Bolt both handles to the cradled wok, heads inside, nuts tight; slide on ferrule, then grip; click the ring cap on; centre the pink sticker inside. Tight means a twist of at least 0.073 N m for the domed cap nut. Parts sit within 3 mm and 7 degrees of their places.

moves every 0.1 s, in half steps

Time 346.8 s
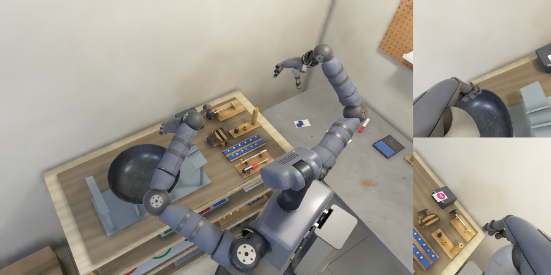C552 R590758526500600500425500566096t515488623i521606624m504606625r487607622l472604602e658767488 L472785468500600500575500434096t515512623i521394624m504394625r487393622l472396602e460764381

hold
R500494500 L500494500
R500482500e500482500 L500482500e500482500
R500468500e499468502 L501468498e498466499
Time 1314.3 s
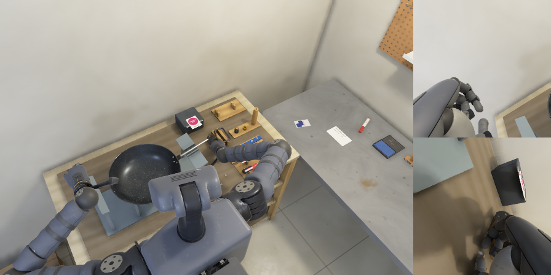C552 R522872510537587532437497578005t517532607i518562608m506543574r491540566l479539559e574778445 L384787419478591536548542423004t518467606i518439607m507457574r490460566l479461560e360774319

hold
Ri500495500
Ri501494500
hold
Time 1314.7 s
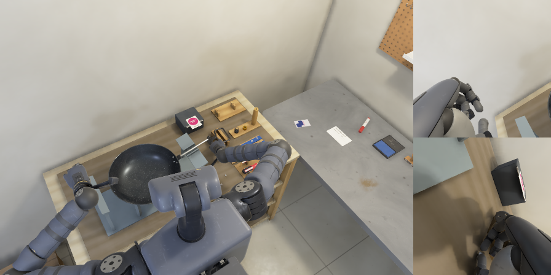C552 R522872510536587533437497578000t517537607i518558608m506543574r491540566l479539559e574778445 L384787419478591536548542423004t518467606i518439607m507457574r490460566l479461560e360774319

Rt500497500i501494500
R503504499t500499499i500498498m500500499
Rt501501498i501497497m500500497r500500498l500501498
Rt501503498i501497498r500500497
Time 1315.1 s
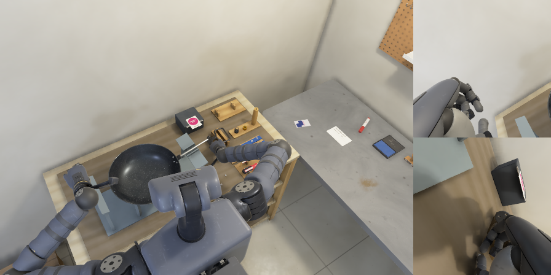C552 R522872510536587532437497578000t517535606i519555607m506543573r491540566l479539559e574778445 L384787419478591536548542423004t518467606i518439607m507457574r490460566l479461560e360774319

Rm500500497l501500497
Rm500500497r500500497l500500498
Ri500497499m500500497l500500498
Rm500500497r499501498l500501498
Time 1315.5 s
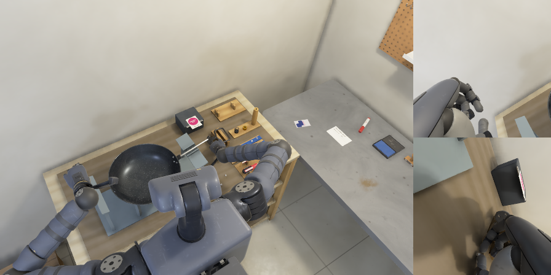C552 R522872510536587533437497578000t518535606i519555608m506543569r491540562l479539556e574778445 L384787418478591536548542423004t518467606i518439607m507457574r490460566l479461560e360774319

hold
hold
R501500498
R499500497
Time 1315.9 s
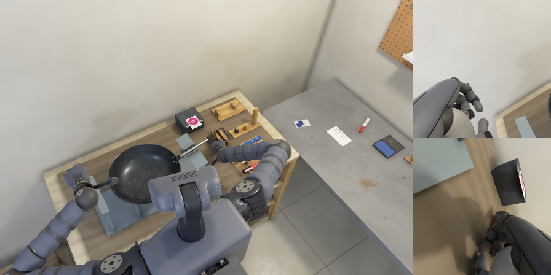C552 R522872509536587532437497578000t518535606i519555608m506543567r490541561l479540555e574778445 L384787419478591536548542423004t518467606i518439607m507457574r490460566l479461560e360774319

R498498495497498503500
R496498489496496505500t500502499r500501499
R496498485494494508500
R493498481491492509500
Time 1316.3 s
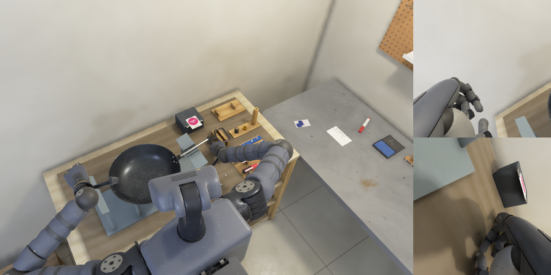C552 R521872507533590530435498576000t517535606i519554608m506543567r490541560l479540554e576777445 L384787419478591536548542423004t518467606i518439607m507457574r490460566l479461560e360774319

R494498475491488509500m500501501
R493500471491484509500
R494500469492484507500
R495500467495486506500
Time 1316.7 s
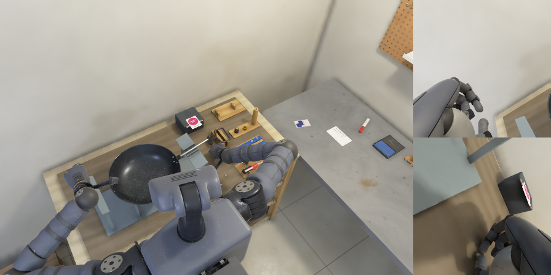C552 R520872501524593528428498569000t517535606i519554608m506544568r490541560l479540554e580775443 L384787419478591536548542423004t518467606i518439607m507457574r490460566l479461560e360774319

R492500468496488505500e511490496
R492500470497492503500
R491502476
R495504482499498502500
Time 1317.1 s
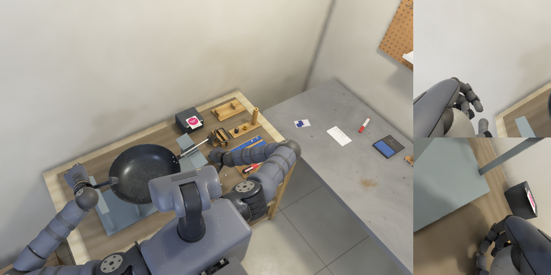C552 R518872495520594527424498565000t517535606i519554608m506544568r490541560l479540554e582774442 L384787419478591536548542423004t518467606i518439607m507457574r490460566l479461560e360774319

R496502489
hold
R501502498
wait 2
R500502500t500501500i500499500
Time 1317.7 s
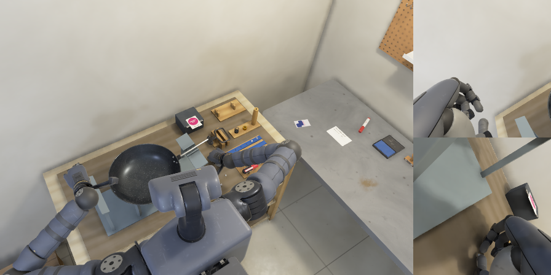C552 R517873493519594527423497564000t517535606i519554608m506544568r490541560l479540554e582774442 L384787419478591536548542423004t518467606i518439607m507457574r490460566l479461560e360774319

Rt501500500i500499500
Rt500498500i500502500
Rt500497500i500503500
Rt500495500i500505500
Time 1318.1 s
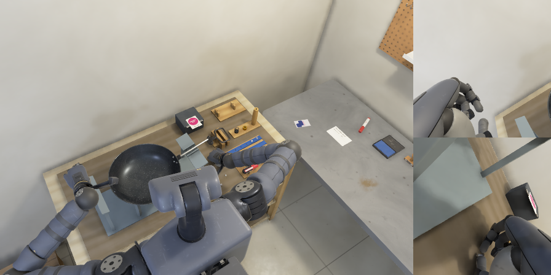C552 R517873493519594527423497564001t517533606i519555607m506544568r490541560l479540554e582774442 L384787419478591536548542423004t518467606i518439607m507457574r490460566l479461560e360774319

Ri499509500m500500501r500500501l500500501
Rt500499500i498509501m500499503r500499503l500499502
Ri498508501m500499504r500498503l501498503
Rm500500504r500499503l501499503
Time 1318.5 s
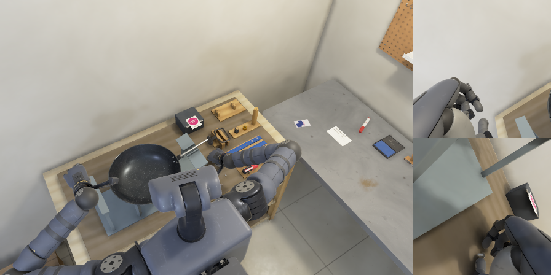C552 R517873493519594527423497564008t517530606i518564607m506543571r490540563l479539556e582774442 L384787419478591536548542423004t518467606i518439607m507457574r490460566l479461560e360774319

Rr500500502
Rm500500502r500500502
Ri499500501r500500502l500500501
Rl500500501
Ri500499501l500500501
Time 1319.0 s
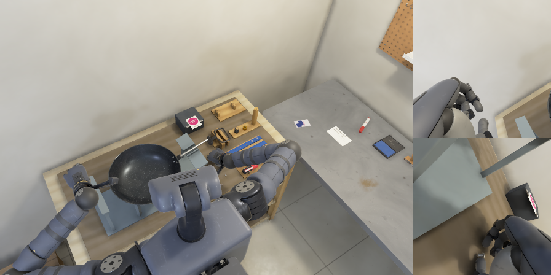C552 R517873493519594527423497564008t517531606i517566608m506543574r490540566l479539559e582774442 L384787418478591536548542423004t518467606i518439607m507457574r490460566l479461560e360774319

Ri500499500e507514490
Ri500498500e513524482
Re514526478
Ri500498500e512526479
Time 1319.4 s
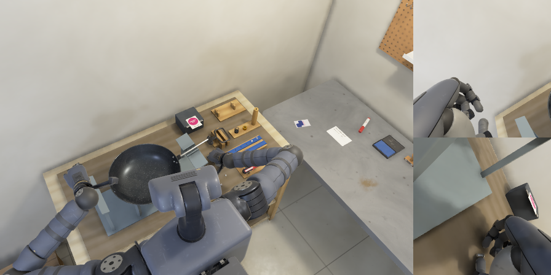C552 R517873493519594527423497564008t517531606i517564608m506543574r490540566l479539559e584778439 L384787419478591536548542423004t518467606i518439607m507457574r490460566l479461560e360774319

Ri500498500e509526480
Re509526480
Ri500498500e508530477
Re508530477
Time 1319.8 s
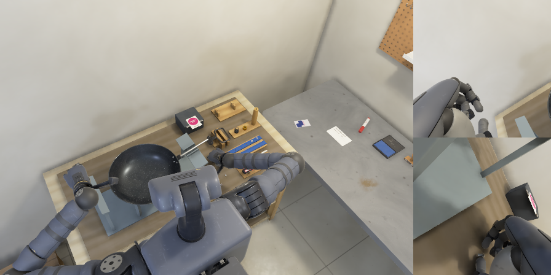C552 R517873493519594527423497564007t517531606i518563608m506543574r490540566l479539559e587783434 L384787419478591536548542423004t518467606i518439607m507457574r490460566l479461560e360774319

Re506530476
Re504530476
Re503532473
Re502536472
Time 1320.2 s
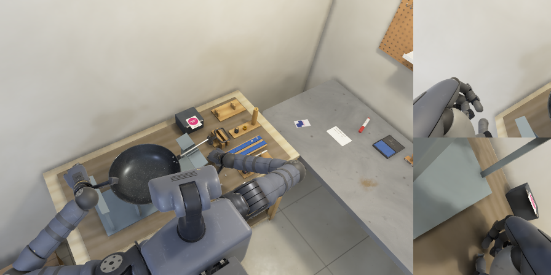C552 R517873493519594527423497564007t517531606i518563608m506543574r490540566l479539559e588790429 L384787419478591536548542423004t518467606i518439607m507457574r490460566l479461560e360774319

Re501538470
Re497540468
Ri500499499e493542466
Re490544465
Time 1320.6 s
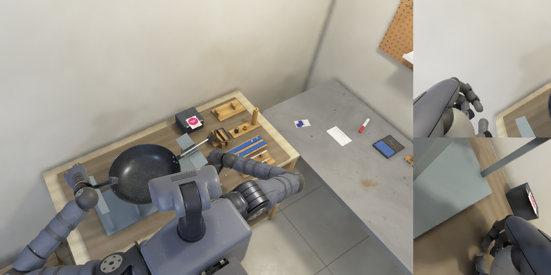C552 R517873493519594527423497564007t517531606i518562608m506543574r490540566l479539559e587798422 L384787419478591536548542423004t518467606i518439607m507457574r490460566l479461560e360774319

Re487546461
Re482548461
Ri499500500e477550459
Re472550459
